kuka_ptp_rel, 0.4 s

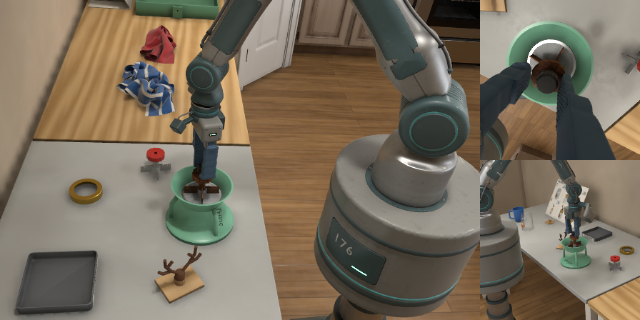R joints 56 35 120 0 24 141, 286 -385 176, 0 0 -100, -31 -95 0, 40. Torso joints 274. Base. Camera 870 352 920, -55 -57 -61, -77 63 10

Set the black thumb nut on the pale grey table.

PTP_REL {A1 -0.02, A2 -0.47, A3 1.15, A4 0.34, A5 -0.81, A6 17.25}
GRIP(0.1)
